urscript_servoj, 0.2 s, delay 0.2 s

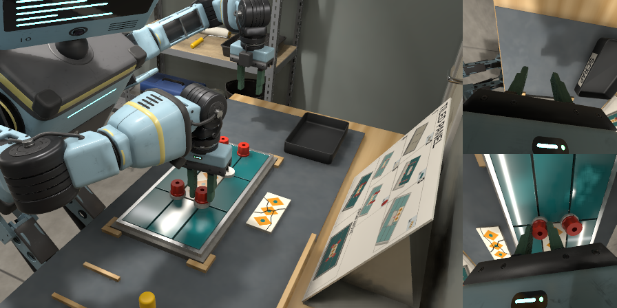R joints 136 22 -92 94 103 -93 -25, 510 -69 64, 0 0 -100, -99 -13 0, 28. L joints 154 68 -100 115 -72 102 133, 433 347 122, 1 1 -100, 100 -8 1, 47. Torso joints 326. Base. Camera 874 -726 666, -35 76 -55, 90 44 4
servoj([2.3751, 0.3891, -1.6024, 1.6447, 1.7934, -1.6160, -0.4445]) # right
rq_move(189) # right
servoj([2.6920, 1.1804, -1.7502, 2.0011, -1.2493, 1.7861, 2.3259]) # left
rq_move(147) # left
set_torso([0.326])
set_base([0.000, 0.000, 0.0000])

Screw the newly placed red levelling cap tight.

servoj([2.4239, 0.3852, -1.6663, 1.6477, 1.8298, -1.5646, 0.5222]) # right
rq_move(255) # right
servoj([2.6923, 1.1807, -1.7501, 2.0003, -1.2490, 1.7867, 2.3251]) # left
